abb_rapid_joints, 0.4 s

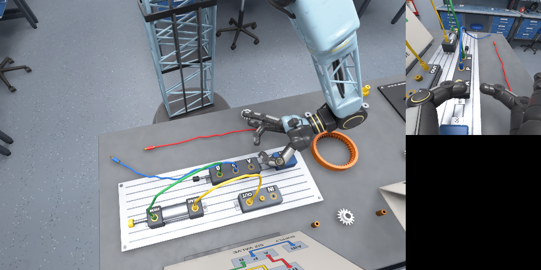R joints 1 80 31 88 103 -92 83, 647 15 94, -14 -85 -50, -99 16 2, 24, tips 0 -25 158, 30 124 157, 0 23 160, -30 117 163. Torso joints 775. Base. Camera 906 -273 781, -48 18 -86, 37 93 -2
MoveAbsJ [0.5,80.3,30.7,87.9,102.6,-92.0,83.2], vmax, fine, tool0;
g_MoveTo 24.3;
Set_thumb [0.0,-24.9,157.9];
Set_index [30.3,124.4,157.0];
Set_middle [0.0,22.7,160.2];
Set_ring [-30.3,117.4,163.3];
Set_torso [775.1];
Set_base [0.0,0.0,0.0];

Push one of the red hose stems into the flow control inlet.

MoveAbsJ [6.9,76.8,39.3,96.7,103.0,-80.8,86.3], vmax, fine, tool0;
g_MoveTo 24.4;
Set_thumb [0.0,-25.2,158.1];
Set_index [30.3,123.6,157.5];
Set_middle [0.0,22.8,160.1];
Set_ring [-30.3,124.3,156.5];
